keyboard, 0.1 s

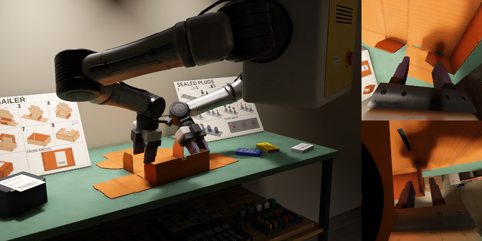R 61 385 1253, 43 71 -56, 79 0 62, 34. L -127 352 1137, -16 97 20, 60 26 -76, 53. Base. Camera 442, 0 21 98, 100 2 0

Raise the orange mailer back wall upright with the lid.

-
